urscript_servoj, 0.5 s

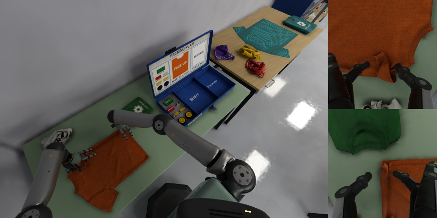R joints 92 -7 -130 38 -57 23 -36, 730 -40 64, 20 0 -98, -98 -2 -20, 47, tips 0 -33 145, 23 98 133, 0 31 147, -23 100 132. L joints 99 26 -125 61 -66 21 46, 661 293 76, 0 0 -100, -15 99 0, 55, tips 0 37 145, 23 -101 130, 0 -36 146, -23 -102 130. Torso joints 736. Base. Camera 203 31 1053, 39 -35 -85, -64 -77 3
servoj([1.6136, -0.1277, -2.2627, 0.6644, -0.9936, 0.3933, -0.6246]) # right
rq_move(160) # right
set_thumb([0.000, -0.033, 0.145]) # right
set_index([0.023, 0.098, 0.133]) # right
set_middle([0.000, 0.031, 0.147]) # right
set_ring([-0.023, 0.100, 0.132]) # right
servoj([1.7203, 0.4595, -2.1796, 1.0704, -1.1441, 0.3658, 0.7965]) # left
rq_move(143) # left
set_thumb([0.000, 0.037, 0.145]) # left
set_index([0.023, -0.101, 0.130]) # left
set_middle([0.000, -0.036, 0.146]) # left
set_ring([-0.023, -0.102, 0.130]) # left
set_torso([0.736])
set_base([0.000, 0.000, 0.0000])

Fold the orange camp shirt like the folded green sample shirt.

servoj([1.5846, -0.1363, -2.2731, 0.6298, -0.9768, 0.3987, -0.6256]) # right
set_thumb([0.000, -0.034, 0.145]) # right
set_index([0.023, 0.102, 0.129]) # right
set_ring([-0.023, 0.103, 0.129]) # right
servoj([1.6919, 0.4493, -2.1772, 1.0402, -1.1250, 0.3591, 0.8034]) # left
rq_move(142) # left
set_thumb([0.000, 0.038, 0.145]) # left
set_index([0.023, -0.103, 0.129]) # left
set_ring([-0.023, -0.102, 0.129]) # left
